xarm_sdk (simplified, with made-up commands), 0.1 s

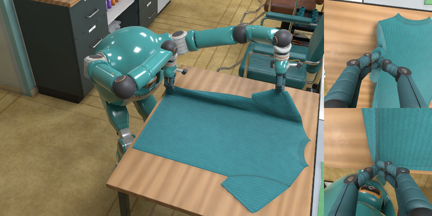R 277 78 186, -12 14 -98, 63 -76 -18, 0, tips 0 -8 145, 12 4 146, -12 4 146. L 646 402 289, 15 8 -99, 64 -77 4, 0, tips 0 7 146, 12 -4 147, -12 -5 147. Base. Camera 1462 -668 1211, -66 39 -64, 50 87 1
right.set_servo_cartesian([277.1, 77.5, 186.3, -169.3, -0.1, 39.6])
right.set_gripper_position(0)
right.move_thumb(0.0, -7.6, 145.3)
right.move_index(11.5, 4.1, 146.3)
right.move_middle(-11.5, 4.0, 146.0)
left.set_servo_cartesian([646.3, 402.5, 288.8, 177.7, -9.6, 40.4])
left.set_gripper_position(0)
left.move_thumb(0.0, 6.5, 145.7)
left.move_index(11.5, -4.3, 146.9)
left.move_middle(-11.5, -4.6, 146.8)
base.move(0.0, 0.0, 0.0)

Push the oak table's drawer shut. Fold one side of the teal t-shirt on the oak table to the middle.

right.move_thumb(0.0, 19.2, 128.8)
right.move_index(11.5, -16.9, 134.8)
right.move_middle(-11.5, -15.7, 134.8)
left.set_servo_cartesian([646.3, 402.5, 288.7, 177.7, -9.6, 40.3])
left.set_gripper_position(3)
left.move_thumb(0.0, -21.4, 128.1)
left.move_index(11.5, 18.1, 134.4)
left.move_middle(-11.5, 17.0, 135.0)
base.move(0.0, -0.1, 0.0)
